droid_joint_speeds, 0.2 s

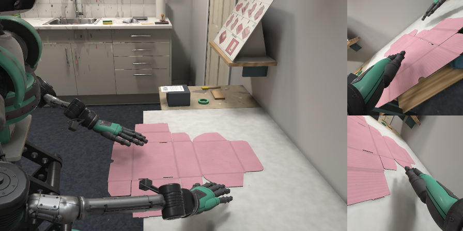R joints 29 69 -41 85 111 -31 -52, 532 -360 805, 20 14 -97, 79 56 24, 30, tips 56 103 75, 27 143 97, 5 154 102, -18 145 97, -39 121 88. L joints 11 36 -57 132 -14 -66 56, 356 12 811, 22 -13 -97, -93 26 -25, 29, tips 55 -104 75, 26 -141 100, 5 -153 102, -18 -145 97, -39 -121 88. Torso joints 262. Base. Camera 279 -937 1415, 26 86 -43, 96 -28 1

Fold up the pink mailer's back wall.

[0.37, -0.92, 0.31, -1.39, 0.46, -1.05, -1.62, 0.69, 0.000, 0.000, 0.000, 0.000, 0.000, 0.000, 0.000, 0.000, 0.000, 0.000, 0.000, 0.000, 0.000, 0.000, 0.000, -0.34, -0.35, -0.39, -0.18, -0.96, 0.06, 0.26, 0.70, 0.000, 0.000, 0.000, 0.000, 0.000, 0.000, 0.000, 0.000, 0.000, 0.000, 0.000, 0.000, 0.000, 0.000, 0.000, 0.000, 0.000, 0.000, 0.00]
